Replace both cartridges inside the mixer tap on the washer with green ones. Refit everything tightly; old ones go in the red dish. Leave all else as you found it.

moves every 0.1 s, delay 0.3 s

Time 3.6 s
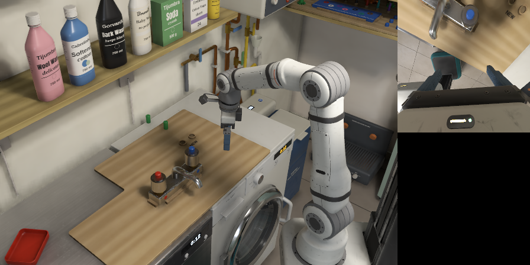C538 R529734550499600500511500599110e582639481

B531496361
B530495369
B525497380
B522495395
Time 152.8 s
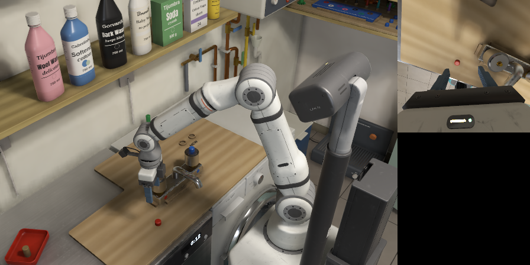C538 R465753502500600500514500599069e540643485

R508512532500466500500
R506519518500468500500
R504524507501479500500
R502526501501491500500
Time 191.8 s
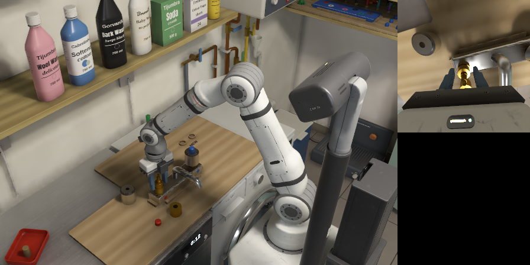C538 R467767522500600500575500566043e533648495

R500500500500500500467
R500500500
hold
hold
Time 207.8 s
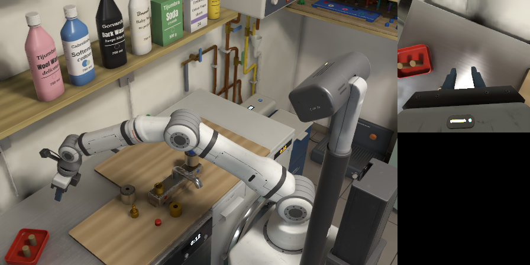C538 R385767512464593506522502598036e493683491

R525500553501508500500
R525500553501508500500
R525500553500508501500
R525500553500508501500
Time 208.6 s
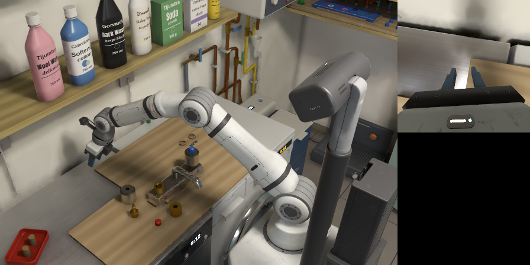C538 R405767556464592515543502590036e503676510

R525502553501508501500
R525502552500508500500
R525502553500508500500
R525502553501508501500
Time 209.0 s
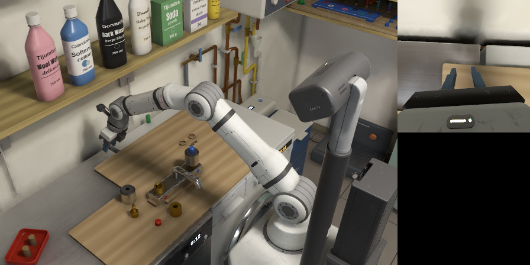C538 R415767578465592520553501585036e508677519

R525503553501508501500
R525502553501508501500
R525503553501508500500
R525503553501508500500
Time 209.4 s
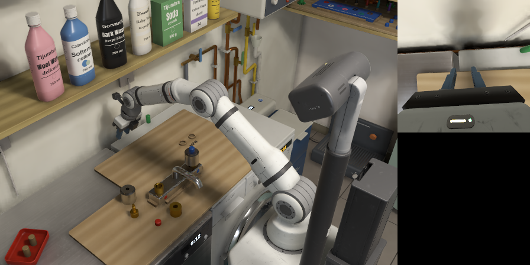C538 R425768599467591524562502579036e511681529

R526503553501508501500
R525503551501508501500
R523504547501508501500
R518504540501508500500
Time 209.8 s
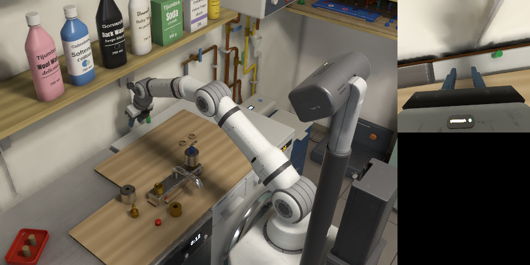C538 R435770621470591528570501571036e515688539

R514504531501508500500
R509503519501506500500
R504501508
hold
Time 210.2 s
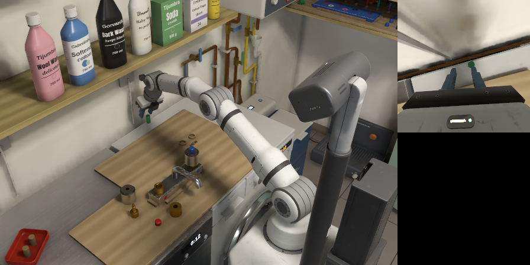C538 R444771639472590532578501563036e518698549

hold
hold
R500505501
R499510503
R497515505
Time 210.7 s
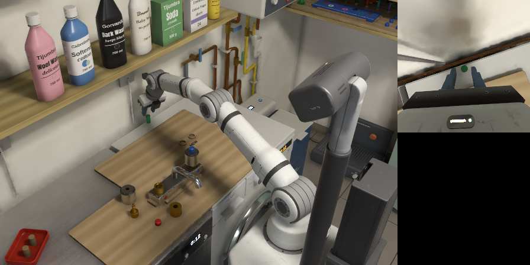C538 R446772642473590534580501560036e518702551

R496515506
R497512504
R498507503
R499502501
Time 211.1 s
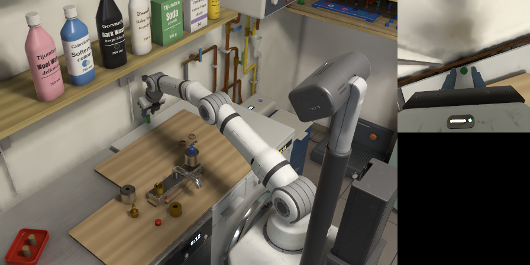C538 R445776644473590534580501560036e517705552

hold
hold
R500500500500500500464
hold
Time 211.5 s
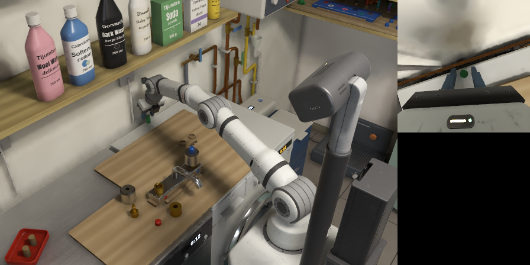C538 R444779645473590534580501560036e516710553

hold
hold
hold
hold
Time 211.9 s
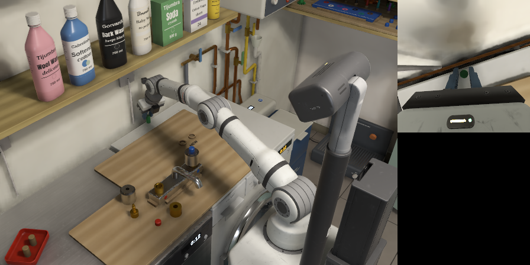C538 R444779645473590534580501560020e516710553

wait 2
R501495500
R501490500
R500483500
R500480498
R502480489
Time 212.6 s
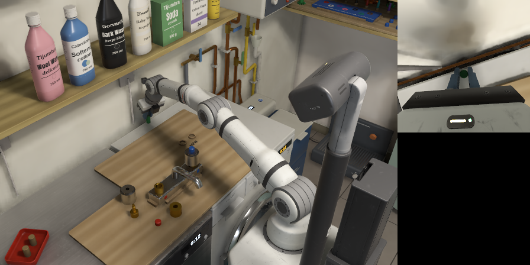C538 R444779645473590534580501560019e516710553

R504482477
R507484462
R509486452
R510488446500500500500
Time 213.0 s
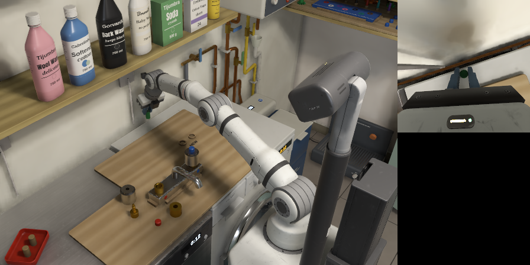C538 R444772644473590534580501560019e517705552

R511489444
R510491444
R510491444
R510492444
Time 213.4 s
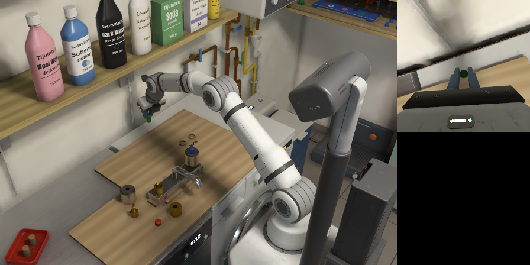C538 R447766626473590535580501560019e521682540

R511492444
R511492445
R510492445
R510493445
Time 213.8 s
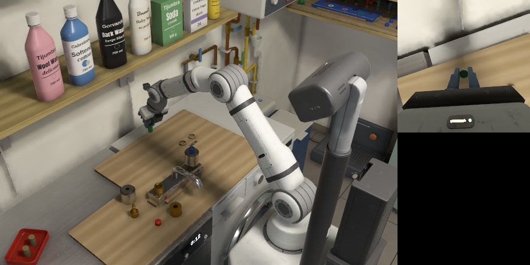C538 R451762604473590535580501560019e526665526

R510494445
R510494445
R510494445
R510494444
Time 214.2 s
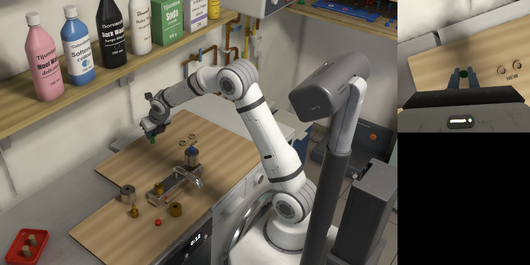C538 R456759581473590534580501560019e532654513

R510495444
R510496445
R510497445
R510499447500500500500
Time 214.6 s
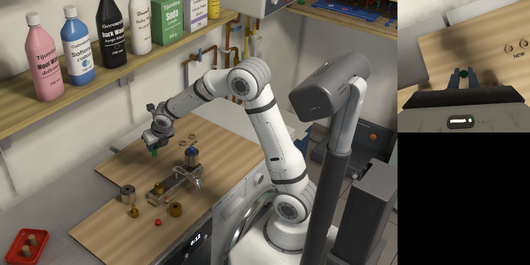C538 R460757559473590534580501560019e538647500

R509501450
R507504460
R505507471
R502507485
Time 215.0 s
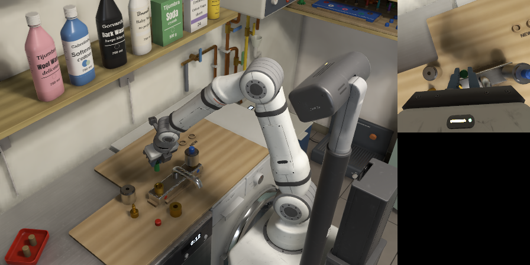C538 R464756536473590535580501560019e545642490

R500506495
R500503500
hold
hold
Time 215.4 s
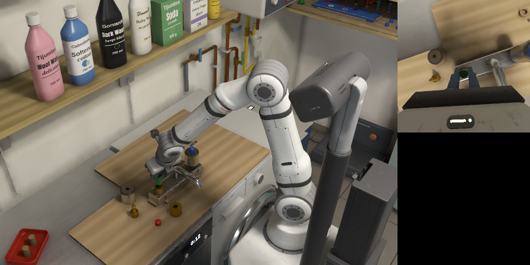C538 R467758524473590534580501560019e547641485

hold
hold
R500501500
R500503500
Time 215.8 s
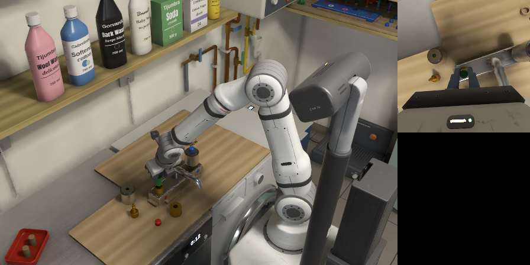C538 R467759524473590534580501560019e547641485

R500505500
R500506500
R500506500
R500506500
R500506500
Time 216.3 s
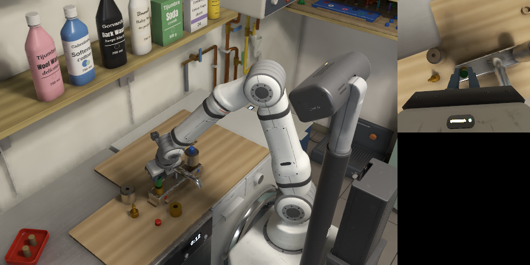C538 R466760524473590534580501560019e546642486

R500506500
R500507500500500499500
R500508500
R500509500
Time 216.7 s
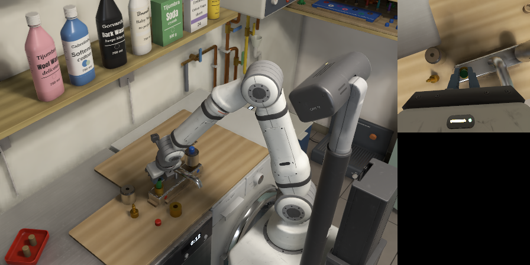C538 R466762524473590534580501560019e544642486

R500510501
R500510501
R501510501
R501510500
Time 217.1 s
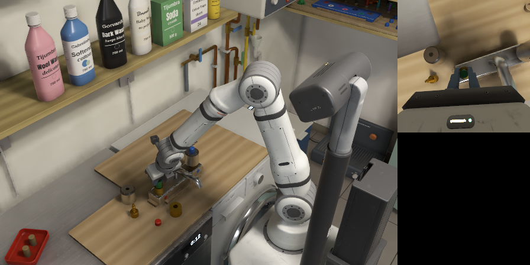C538 R466764524473590535580501560019e543643486

R501510500
R500510500
R500511500
R499500500500500500500
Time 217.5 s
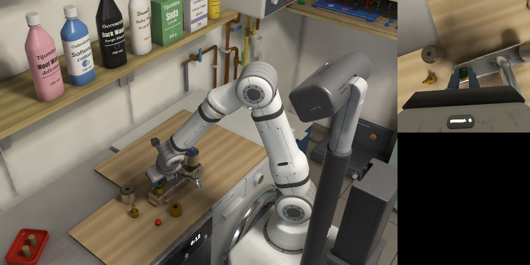C538 R466766524473590535580501560019e541643487

R500500500
hold
hold
hold
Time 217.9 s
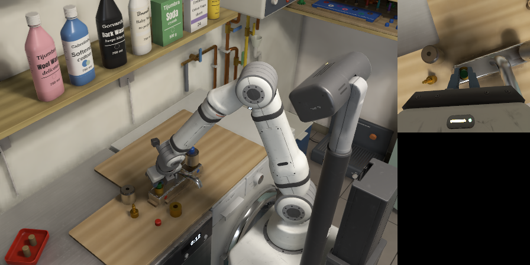C538 R466766524473590535580501560019e541643487

hold
R500500500500500499513
hold
hold
hold
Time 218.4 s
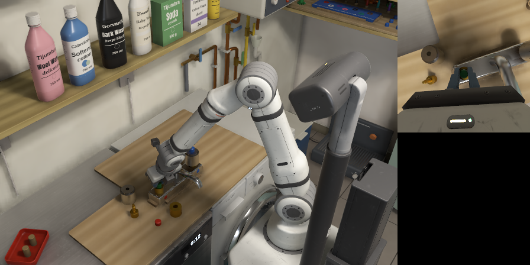C538 R466766524473590535580501560019e541643487

hold
hold
hold
R500497500
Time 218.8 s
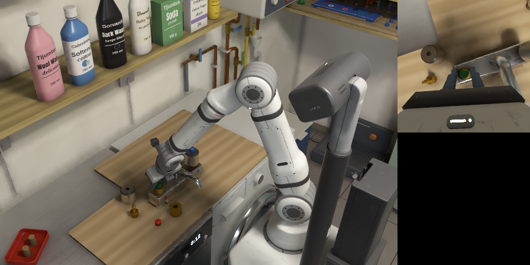C538 R466766524474590535580500560032e541643487

R500493500
R500487500
R499484499498500499511
R494482493494499496500
R486484483490497492500
R473495470487496490500
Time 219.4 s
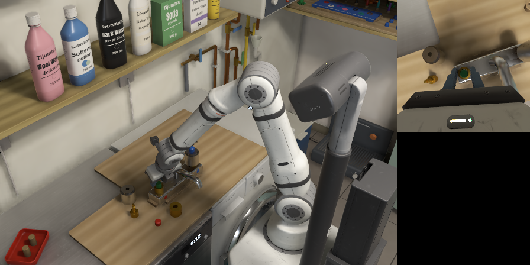C538 R466764524474590535580500560032e543643486

R465507463487496490500
R464516463487496489500
R470518467488496489500
R479518475488496490500
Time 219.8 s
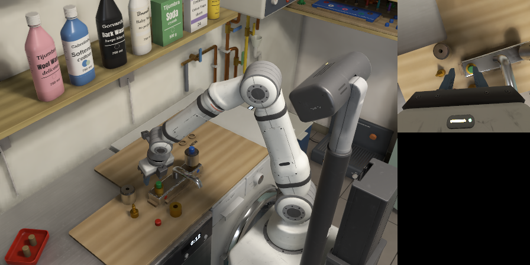C538 R461758517481595523578500562043e541643486

R487515483489497491500
R494508492
hold
R501499500499500500500
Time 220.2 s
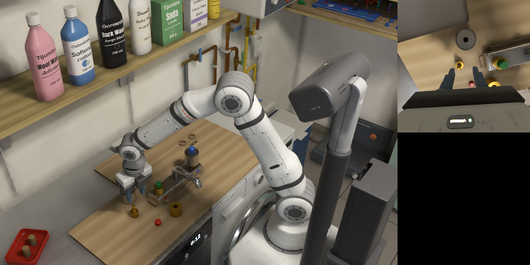C538 R449765504495600506575499567043e525651487

hold
R500500501500500500500
hold
R500500499
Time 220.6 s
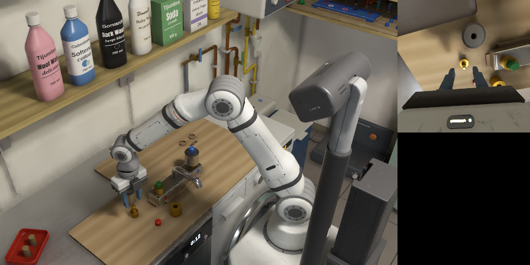C538 R447767502500600500574500568043e521654488

R500505500
R500512500
R500520500
R500527501
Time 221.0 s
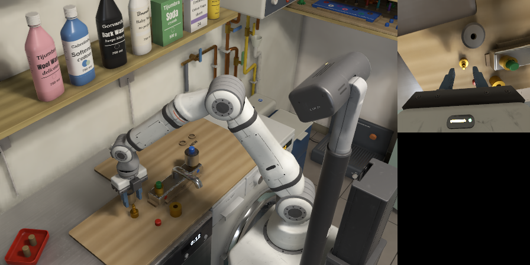C538 R447767502500600500574500568043e521654488

R500528500
R500525500
R500518500
R501512500
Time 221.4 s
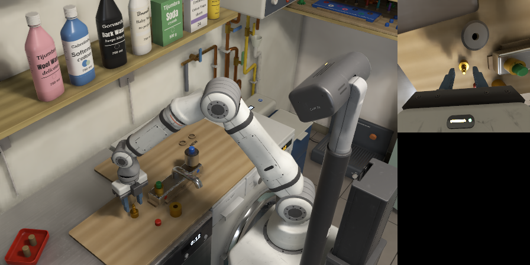C538 R447774502500600500574500568043e517656488

R500505500
hold
R500500500500499500460
R500500500500499500460
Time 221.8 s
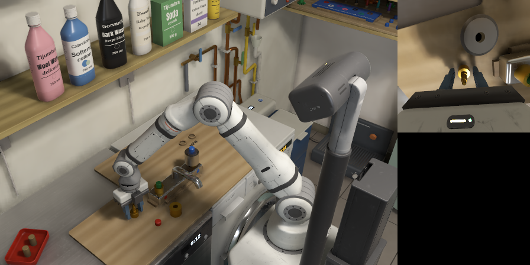C538 R447782502500600500574500568043e513660489

R500500500500500500460
hold
R500500500500500500467
hold
